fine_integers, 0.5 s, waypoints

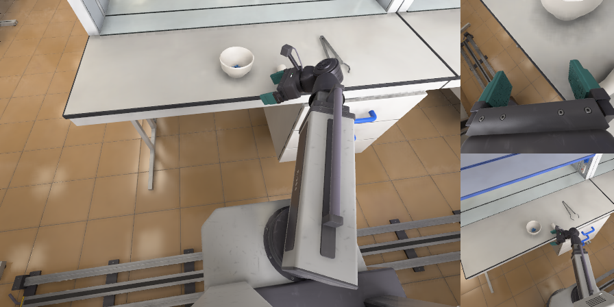R 525 -42 44, 42 68 -60, 85 -53 0, 94. Camera 20 162 547, 48 -6 -88, -13 -99 0
52465,-4178,4447,-21642,-12025,-10834,9400

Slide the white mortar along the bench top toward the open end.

59979,-2417,5375,-21079,-11834,-11412,9400
